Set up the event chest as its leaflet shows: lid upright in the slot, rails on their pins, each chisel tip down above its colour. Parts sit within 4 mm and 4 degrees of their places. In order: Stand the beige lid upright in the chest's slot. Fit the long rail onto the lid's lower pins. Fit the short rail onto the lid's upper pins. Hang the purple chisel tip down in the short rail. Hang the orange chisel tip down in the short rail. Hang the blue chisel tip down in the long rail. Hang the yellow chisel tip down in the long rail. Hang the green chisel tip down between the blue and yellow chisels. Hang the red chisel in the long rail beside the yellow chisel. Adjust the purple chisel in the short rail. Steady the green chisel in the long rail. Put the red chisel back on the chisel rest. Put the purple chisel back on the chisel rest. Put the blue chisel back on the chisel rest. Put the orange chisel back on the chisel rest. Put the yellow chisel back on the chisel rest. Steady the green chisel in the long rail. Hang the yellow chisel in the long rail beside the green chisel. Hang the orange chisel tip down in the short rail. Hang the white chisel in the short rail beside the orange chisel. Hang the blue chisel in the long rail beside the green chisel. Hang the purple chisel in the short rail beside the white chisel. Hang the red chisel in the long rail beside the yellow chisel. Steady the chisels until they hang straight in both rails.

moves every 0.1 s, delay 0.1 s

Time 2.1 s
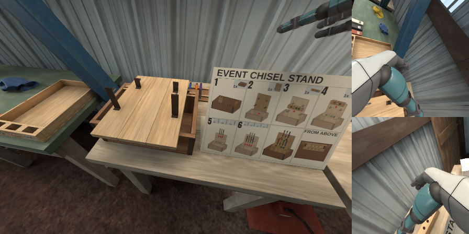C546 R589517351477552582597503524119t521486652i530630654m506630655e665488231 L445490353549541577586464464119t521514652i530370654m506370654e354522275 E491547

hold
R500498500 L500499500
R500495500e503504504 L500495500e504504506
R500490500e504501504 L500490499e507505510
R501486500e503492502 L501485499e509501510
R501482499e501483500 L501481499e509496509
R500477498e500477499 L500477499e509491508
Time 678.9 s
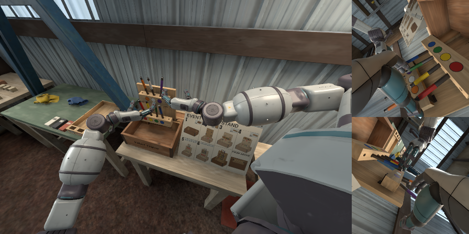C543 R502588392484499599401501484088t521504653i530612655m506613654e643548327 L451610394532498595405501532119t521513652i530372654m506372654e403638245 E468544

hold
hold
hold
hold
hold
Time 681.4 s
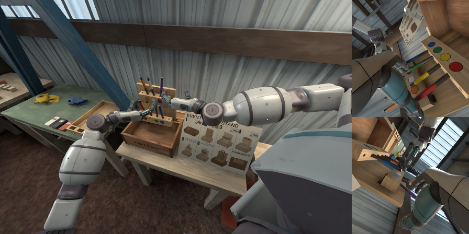C543 R502588392484499599401501484088t521504653i530612655m506613654e643548327 L451610394532498595405501532119t521513652i530372654m506371655e403638245 E468544

hold
hold
Lm502500500
hold
hold
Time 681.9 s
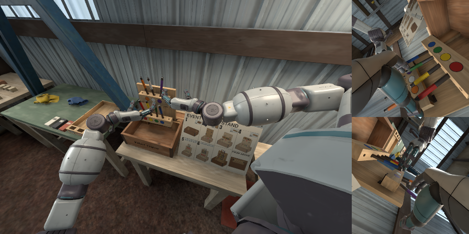C543 R502588392484499599401501484088t521504653i530612655m506613654e643548327 L451610394532498595405501532119t521513652i530372654m506371654e403638245 E468544

hold
hold
Lm502500501
hold
hold
hold
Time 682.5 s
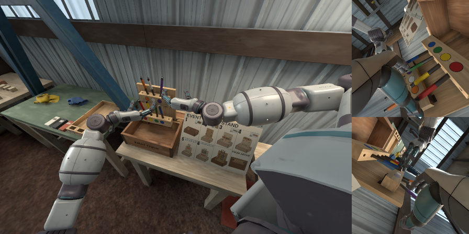C543 R502588392484499599401501484088t521504653i530612655m506613654e643548327 L451610394532498595405501532119t521513652i530372654m506371655e403638245 E468544

L498502497
L497502493499500501500
L495504488498500502500
L495506485497499502500
L496512486495497503500m502501499
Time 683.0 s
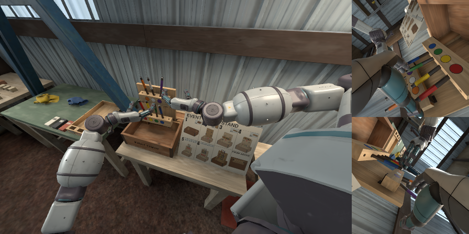C543 R502588392484499599401501484088t521504653i530612655m506613654e643548327 L450610391532499595405501532119t521513652i530372654m506371655e401638242 E468544

L497517488493495503500
L499518492492495504500
L500509495494496503500m499499500e488495492
L500504498e492495496
hold
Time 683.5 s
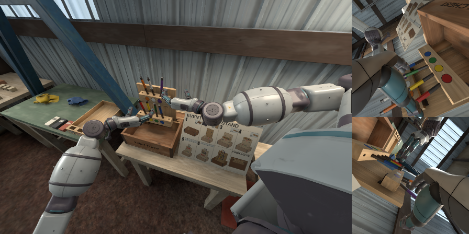C543 R502588392484499599401501484088t521504653i530612655m506613654e643548327 L449616386525510596403501525119t521513652i530372654m507372654e396638235 E468544

hold
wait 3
L500501500
L500502501
hold
hold
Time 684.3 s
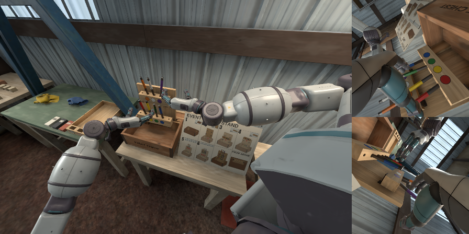C543 R502588392484499599401501484088t521504653i530612655m506613654e643548327 L448618386524511596403500524119t521513652i530372654m506371654e395637235 E468544

hold
L502498501
L504496502
L504497503
L503499504
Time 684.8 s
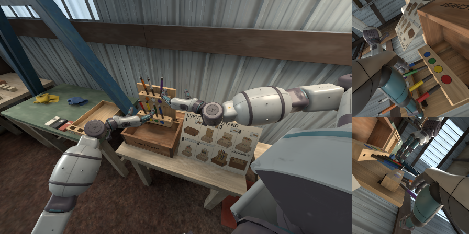C543 R502588392484499599401501484088t521504653i530612655m506613654e643548327 L449617387524511596403500524119t521513652i530372654m506371654e396637236 E468544

hold
hold
hold
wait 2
L500500504
L501500508
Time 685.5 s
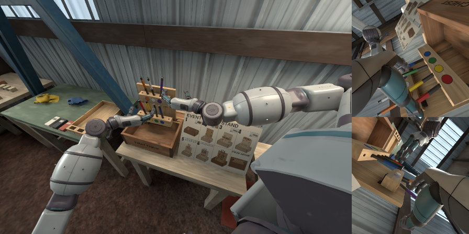C543 R502588392484499599401501484088t521504653i530612655m506613654e643548327 L450617388524511596403500524119t521513652i530372654m506371654e396637237 E468544

L502500510
L501501509
L500501506
L500500504
hold
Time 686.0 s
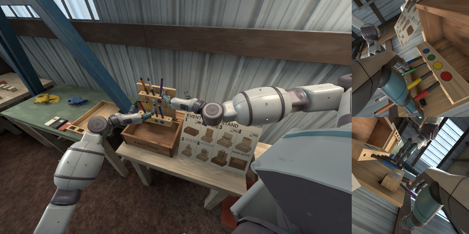C543 R502588392484499599401501484088t521504653i530612655m506613654e643548327 L450617392524511596403500525119t521513652i530372654m506371654e397636240 E468544

hold
hold
hold
hold
hold
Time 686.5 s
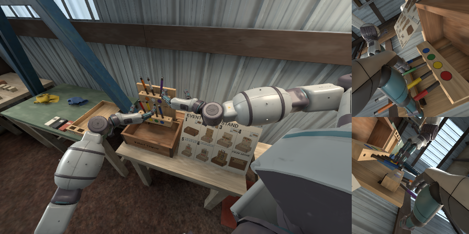C543 R502588392484499599401501484088t521504653i530612655m506613654e643548327 L450617392524511596403500524119t521513652i530372654m506371654e398636241 E468544

hold
hold
hold
hold
hold
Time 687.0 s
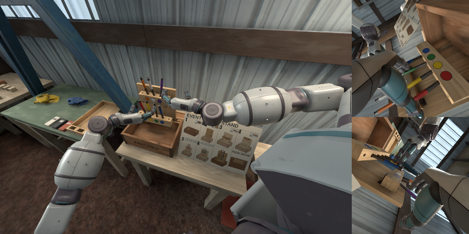C543 R502588392484499599401501484088t521504653i530612655m506613654e643548327 L450617392524511596403500524119t521513652i530372654m506371654e398636241 E468544

hold
hold
hold
hold
hold
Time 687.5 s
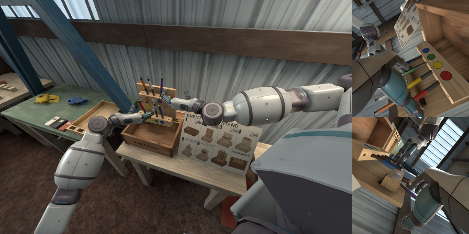C543 R502588392484499599401501484088t521504653i530612655m506613654e643548327 L450617392524511596403500524119t521513652i530372654m506371654e398636241 E468544

hold
hold
hold
hold
hold
